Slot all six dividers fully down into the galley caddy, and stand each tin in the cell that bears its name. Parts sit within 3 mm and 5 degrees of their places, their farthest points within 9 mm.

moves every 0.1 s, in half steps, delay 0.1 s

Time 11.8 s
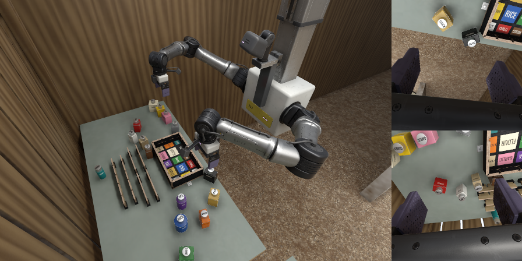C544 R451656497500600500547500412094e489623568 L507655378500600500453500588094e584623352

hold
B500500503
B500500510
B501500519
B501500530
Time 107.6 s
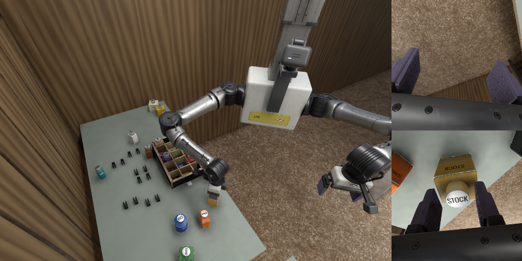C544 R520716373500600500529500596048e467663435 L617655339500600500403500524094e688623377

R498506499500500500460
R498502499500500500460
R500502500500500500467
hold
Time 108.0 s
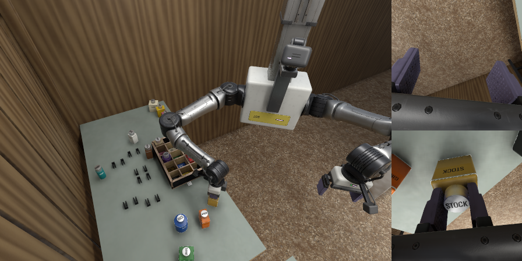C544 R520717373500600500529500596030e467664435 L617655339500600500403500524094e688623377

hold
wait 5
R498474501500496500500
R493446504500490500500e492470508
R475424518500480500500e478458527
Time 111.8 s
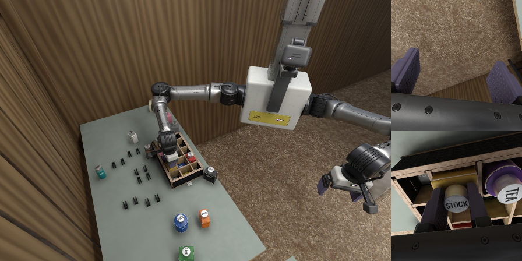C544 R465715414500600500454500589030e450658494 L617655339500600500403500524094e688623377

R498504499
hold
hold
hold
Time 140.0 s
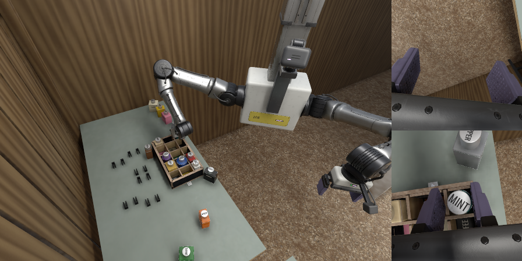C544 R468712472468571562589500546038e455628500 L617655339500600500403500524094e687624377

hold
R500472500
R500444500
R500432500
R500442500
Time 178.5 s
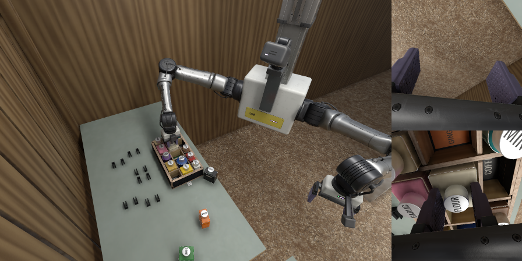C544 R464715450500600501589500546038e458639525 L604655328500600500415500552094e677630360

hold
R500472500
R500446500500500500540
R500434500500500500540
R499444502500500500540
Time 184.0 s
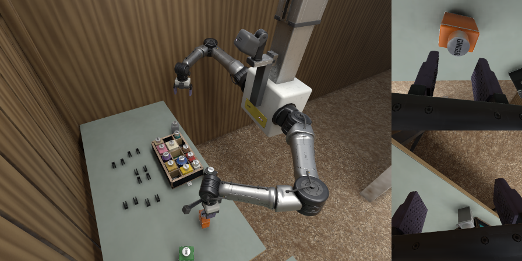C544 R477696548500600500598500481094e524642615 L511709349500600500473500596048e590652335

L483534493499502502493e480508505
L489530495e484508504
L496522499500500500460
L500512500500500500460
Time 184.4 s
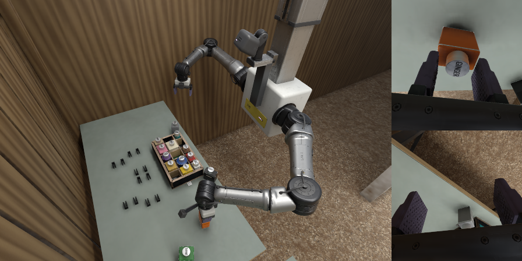C544 R477695548500600500598500481094e524642615 L507716347500600500474500597048e587654336

L500506500500500500460
L500502500500500500467
hold
hold
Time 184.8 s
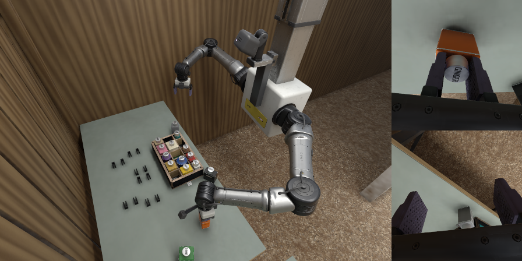C544 R477695548500600500598500481094e524642615 L507717347500600500474500597030e586654336

L500474500500504500500
L499444502500510500500
L496412507500518500500
L492398514500526500500
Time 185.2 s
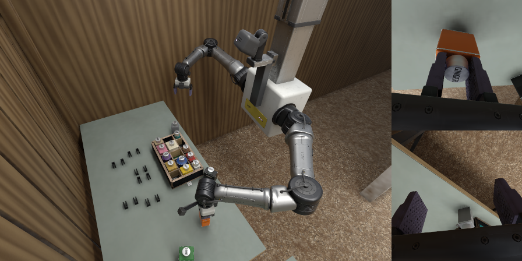C544 R477696549500600500598500481094e524642615 L507710348500600500479500598030e587653336

L481406542500530500500e481460509
L469428570500530500500e462462517
L461454591500528500500e446472523
L457474598500528500500e437482529
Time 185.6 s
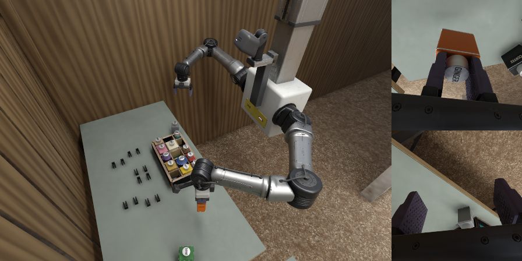C544 R477696548500600500598500481094e524642615 L502692358500600500500500600030e583645338

L456486604500530500500e431486534
L454492604500530500500e428490539
L454494604500530500500e427494543
L454496604500528500500e428494547
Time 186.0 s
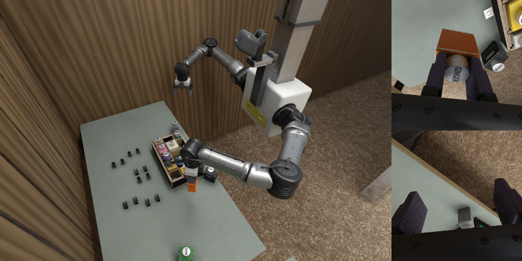C544 R477696548500600500598500481094e524642615 L493689380500600500521500598030e569642345

L456496604500528500500e428490553
L456496604502528501500
L456494604502530501500
L454494604500530500500
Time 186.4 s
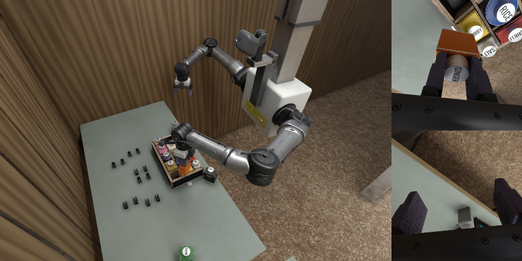C544 R477696548500600500598500481094e524642615 L484688402500600500541500591030e554640356

L454494604500530500500e433494575
L456494604500528500500e438492579
L456494602499528502500
L456496604499530502500
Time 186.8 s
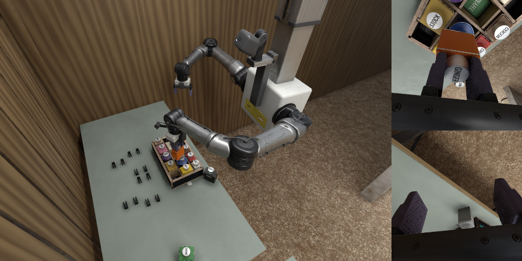C544 R477695548500600500598500481094e524642615 L475687421500600500558500582030e540640371

L456494604502530501500
L454494604502528501500e454504597
L455500602500528500500e457502607
L456510602499528502500e463510608
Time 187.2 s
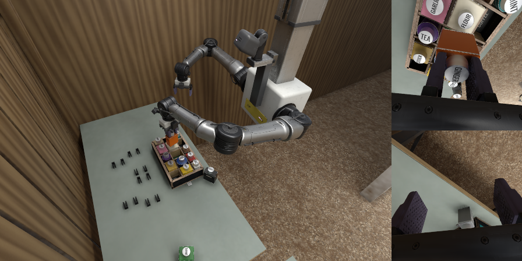C544 R477696548500600500598500481094e524642615 L464686445500600500575499566030e529641391

L461532591499528502500e472524598
L468552572500526500500e480534584
L483558541500520500500
L492550514499514502500
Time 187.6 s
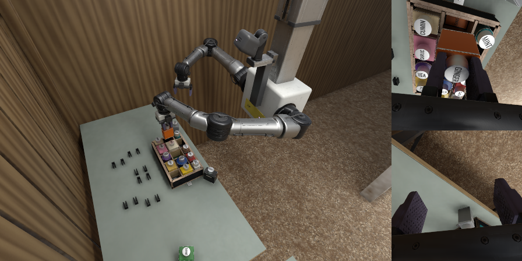C544 R477695549500600500598500481094e524642615 L457694463501600500587499550030e522645412

L498528499
L501510498500502500500
hold
hold
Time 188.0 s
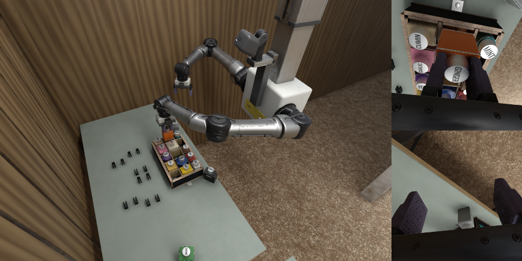C544 R477696548500600500598500481094e524642615 L457699464500600500589500546030e522649414

L501506498
L501514496
L501524496
L500530500
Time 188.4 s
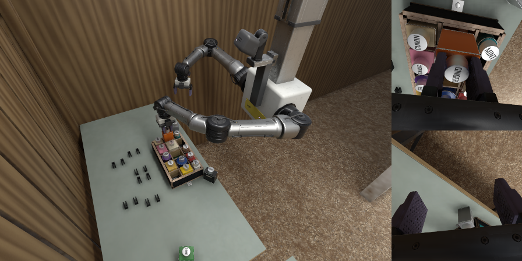C544 R477696548500600500598500481094e524642615 L457701463500600500589500546030e522650414

L500538500
L500542500
L500542500
L500540500
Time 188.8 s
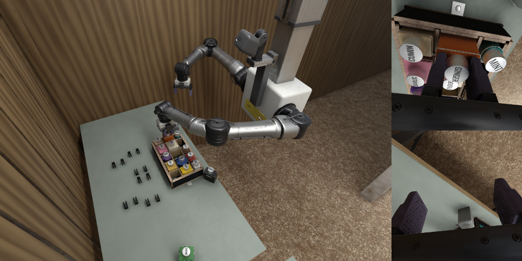C544 R477695548500600500598500481094e524642615 L457709463500600500589500546030e521655414

L500528500
L500518500500500500510
L498508499500500500508
L498504499
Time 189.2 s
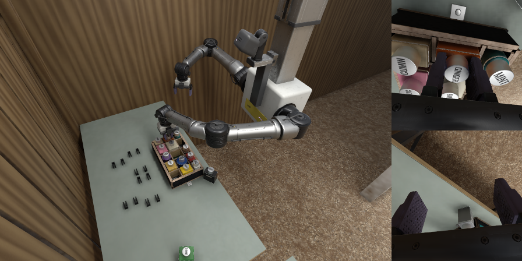C544 R477695548500600500598500481094e524642615 L457715463500600500589500546030e521658414

hold
hold
hold
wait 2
L501476502500504500500e498480499
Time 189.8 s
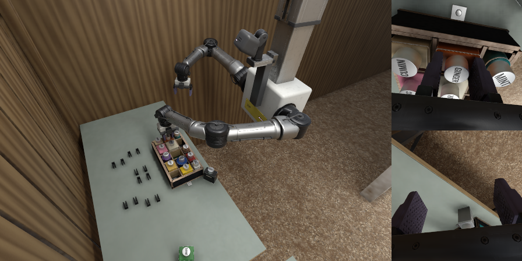C544 R477696548500600500598500481094e524642615 L457715463500600500589500546038e521659414

L502454507500508500500e500470500
L508440525500518500500e499462510
L516446550500530500500
L522462572500536500500
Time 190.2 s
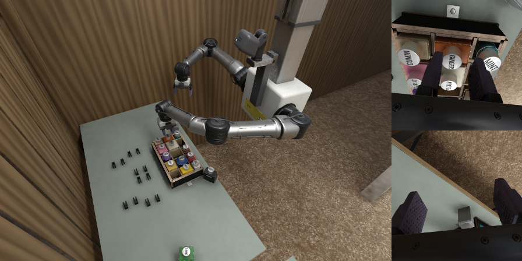C544 R477696548500600500598500481094e524642615 L458706467500600500593500537038e521654415

L524484583500536500510
L526504583500534500500
L525516579500532500500
L518528557500528500500
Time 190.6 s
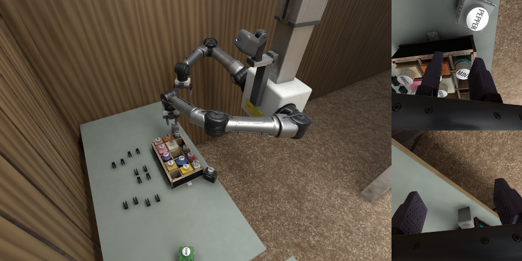C544 R477695549500600500598500481094e524642615 L462703482500600500599500515038e521652424

L510534532500520500500
L503524511500510500500
L501510502500504500500
hold
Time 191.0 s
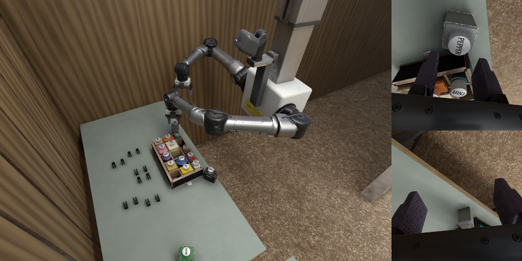C544 R477696548500600500598500481094e524642615 L465708490500600500600500500048e521656431

hold
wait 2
L497510510500498500500
L499520518
L500530523502498501500
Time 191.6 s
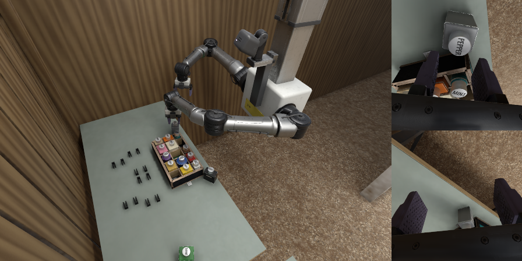C544 R477696548500600500598500481094e524642615 L465709490500600500600500500048e521656431

L501534521502498501493e503512519
L499530510500498500500e502510517
L499522504500500500460
L500514500500500500460
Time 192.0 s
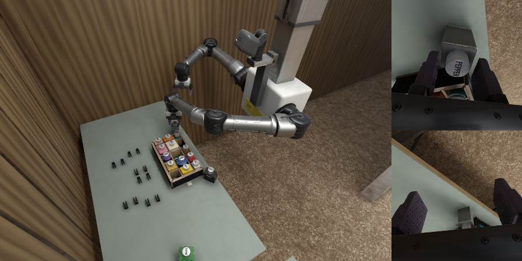C544 R477695548500600500598500481094e524642615 L465715494500600500600500501048e521659436

L500506500500500500460
L500500500500500500465
hold
hold
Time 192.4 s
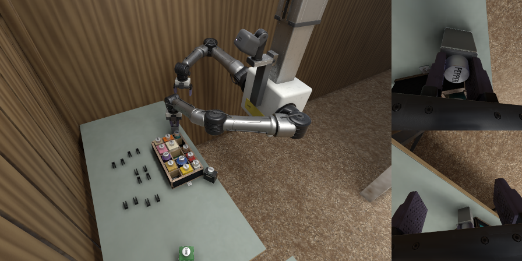C544 R477696548500600500598500481094e524642615 L465717494500600500600500501030e521660436

L500474500500498500500
L500444500500496500500
L498414499500492500500
L499398496500490500500
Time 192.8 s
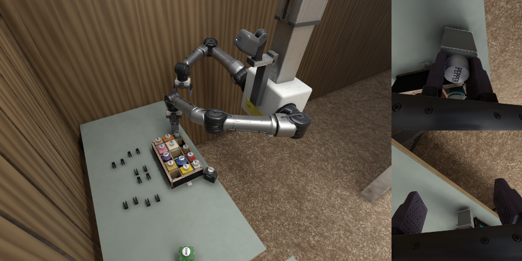C544 R477696548500600500598500481094e524642615 L465712495500600500600500503030e521658435

L501396480500488500500e502434478
L503406457500488500500
L505430427500488500500
L507454405501488498500
